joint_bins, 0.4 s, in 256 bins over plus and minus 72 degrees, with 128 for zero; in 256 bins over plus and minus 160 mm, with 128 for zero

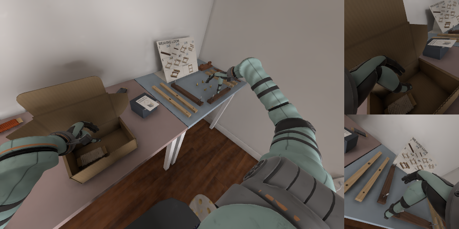R joints 8 76 25 86 102 -80 21, 495 -584 181, 10 8 -99, 99 -9 9, 81, tips 13 -10 103, 18 89 104, 3 90 105. L joints 47 29 -33 124 57 -103 102, 504 26 130, 8 -45 -89, -100 1 -9, 33, tips 12 -17 105, 17 -62 106, 4 -62 106. Torso joints 192. Base. Camera 173 -46 531, 52 -44 -73, -55 -83 11

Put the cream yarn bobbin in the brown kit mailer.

128 128 128 128 128 128 128 255 128 128 128 128 128 128 128 128 128 123 130 123 126 121 125 127 221 128 140 128 128 115 128 128 115 128 128 128 128 128
